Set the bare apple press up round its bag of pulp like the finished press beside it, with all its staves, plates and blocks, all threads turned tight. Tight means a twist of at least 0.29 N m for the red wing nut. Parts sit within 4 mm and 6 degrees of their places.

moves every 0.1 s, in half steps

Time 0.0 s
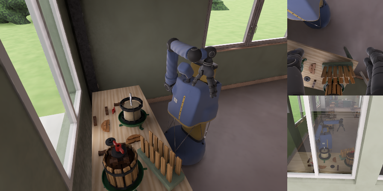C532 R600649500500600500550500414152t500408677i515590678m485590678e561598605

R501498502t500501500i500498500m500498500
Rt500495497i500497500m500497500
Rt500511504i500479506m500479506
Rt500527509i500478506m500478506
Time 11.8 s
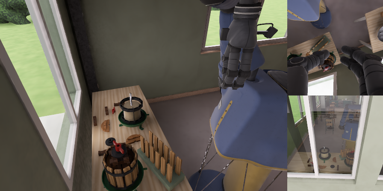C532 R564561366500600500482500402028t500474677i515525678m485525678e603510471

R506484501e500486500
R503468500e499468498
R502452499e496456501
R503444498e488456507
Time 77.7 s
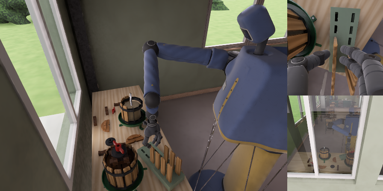C532 R505716436499600500582501558023t500477676i515522678m485522678e510584533

R502532499t500505500i500494500
R502530499t500505500i500494500m500495500
R500516497t500505500i500494500m500495500
Rt500505500i500494500m500495500
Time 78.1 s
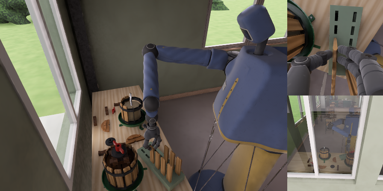C532 R505722436500600500582500558010t500483677i515515679m485516678e510589533

R503498498t500501500i500499500m500499500
Rt500510495i500492496m500493497
R502500499t500521490i500484492m500485493
Rt500528485i500478489m500479490
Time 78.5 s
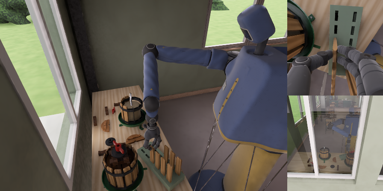C532 R505722436499600500582500558007t500485676i515513678m485515678e510589533

Rt500526486
R500494497t500526486i500478490m500479491
R502476496
R502454499500498500500
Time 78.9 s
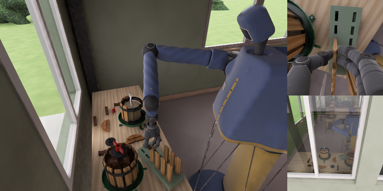C532 R505719436500600500582500558006t500485676i515513678m485514677e510588533

R501424502500496500500
R496406511500492500500e516432521
R484408535502486499500e522430539
R474424561502478499500e529438561
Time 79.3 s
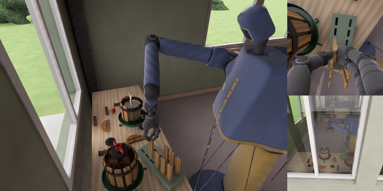C532 R503702441500600500577500564006t500486676i515513678m485514678e513575538

R465438580502476499500e533450576
R461444588502476499500e536454576
R461448588502476499500e536458570
R463448586502476499500e539460571
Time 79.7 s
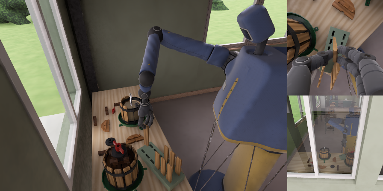C532 R495691460500600501564499577006t500486676i515513678m485514678e520565554

R463446584502478499500e540462565
R465446585503478500500e542464564
R461446588503476500500e542464558
R463448589503476500500e542464551
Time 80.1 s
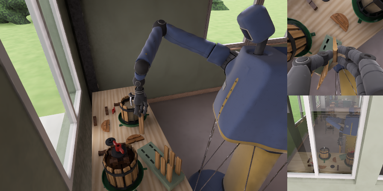C532 R487680478500600501550499586006t500486676i515513678m485514678e529556567

R463448586502478499500
R463446586502478499500
R463448586503476500500
R463446586503476500500
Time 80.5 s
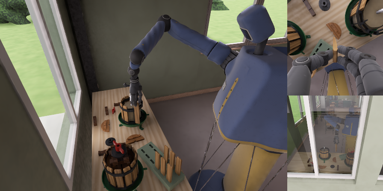C532 R478670497500600502535498594006t500486676i515513678m485514678e538550577

R465448585503478500500e537470532
R463446586503478500500e536470528
R463446586502476499500e533474523
R463448586502476499500e530476520
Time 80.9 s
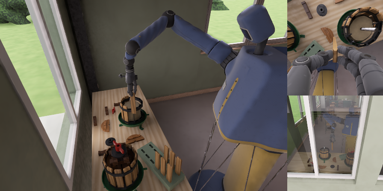C532 R470659516500600503519497598006t500486676i515513678m485514678e546543584

R460450586503476500500
R463460584503476500500
R474486561503478500500
R487512533503484500500
